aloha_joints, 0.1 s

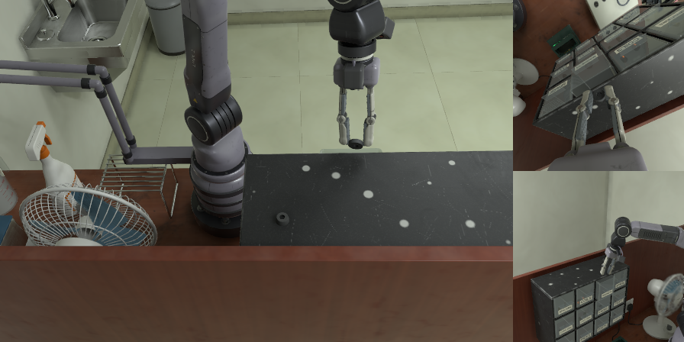R joints -48 3 81 -10 83 63, 271 255 31, 28 7 -96, 24 96 14, 19. Camera 705 162 488, -63 -7 -78, -4 100 -6
[-0.844, 0.045, 1.412, -0.168, 1.443, 1.107, 0.20]

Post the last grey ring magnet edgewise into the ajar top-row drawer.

[-0.919, 0.002, 1.518, -0.295, 1.367, 1.088, 0.00]
